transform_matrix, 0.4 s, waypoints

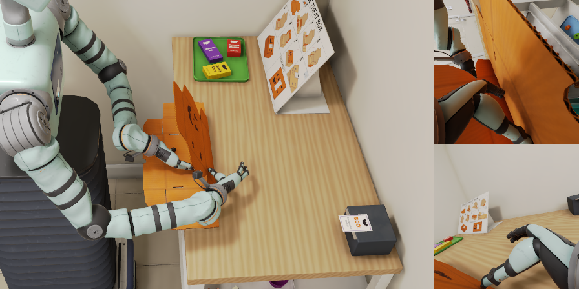R 532 -97 922, -7 91 -41, 99 12 10, 81, tips 17 -7 105, 18 89 104, 3 90 105. L 415 -8 872, 64 52 -57, -62 78 2, 81, tips 16 12 103, 14 -90 104, 3 -90 106. Base. Camera 330 -1158 2190, 11 67 -73, 99 -9 6
right matrix: -0.142 0.988 -0.066 0.532 0.395 0.117 0.911 -0.097 0.908 0.103 -0.407 0.922; gripper: 0.081; thumb: 0.017 -0.007 0.105; index: 0.018 0.089 0.104; middle: 0.003 0.090 0.105
left matrix: -0.456 -0.621 0.638 0.415 -0.342 0.784 0.519 -0.008 -0.822 0.018 -0.569 0.872; gripper: 0.081; thumb: 0.016 0.012 0.103; index: 0.014 -0.090 0.104; middle: 0.003 -0.090 0.106
base: 0.000 0.000 0.000

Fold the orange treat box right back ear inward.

right matrix: -0.131 0.990 -0.049 0.508 0.409 0.099 0.907 -0.099 0.903 0.099 -0.418 0.905; thumb: 0.017 -0.017 0.100
left matrix: -0.478 -0.614 0.628 0.415 -0.329 0.788 0.520 -0.007 -0.814 0.042 -0.579 0.862; gripper: 0.074; thumb: 0.025 0.007 0.104; index: 0.029 -0.087 0.105
